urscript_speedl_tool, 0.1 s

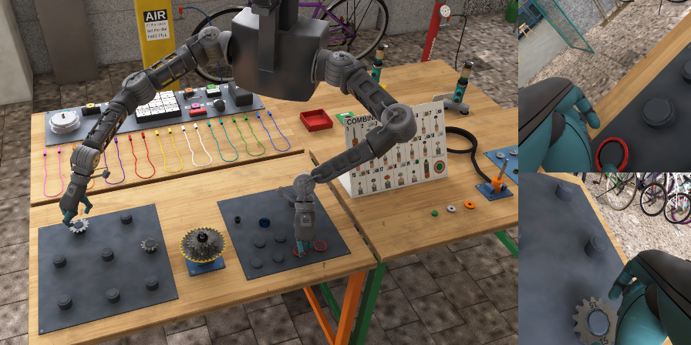R -596 1252 1196, 0 100 1, -49 1 -87, 35, tips 15 13 112, 15 82 113, 6 44 74, -10 40 66. L 154 1274 1094, -1 100 -1, -6 1 100, 29, tips 16 -17 107, 16 -77 108, 6 -43 74, -10 -40 66. Base. Camera 1303, 1 65 76, 100 -2 0

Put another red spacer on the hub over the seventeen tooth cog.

speedl(in_tool([0.000, 0.000, 0.000, 0.00, 0.00, 0.00]), a=5) # right
rq_move(155) # right
set_thumb([-0.008, -0.006, 0.013]) # right
set_index([0.000, 0.000, 0.000]) # right
set_middle([0.000, 0.000, 0.000]) # right
set_ring([0.000, 0.000, 0.000]) # right
speedl(in_tool([0.000, 0.000, 0.000, 0.00, 0.00, 0.00]), a=5) # left
rq_move(178) # left
set_thumb([0.000, 0.000, 0.000]) # left
set_index([0.000, 0.000, 0.000]) # left
set_middle([0.000, 0.000, 0.000]) # left
set_ring([0.000, 0.000, 0.000]) # left
set_base([0.000, 0.000, 0.00])
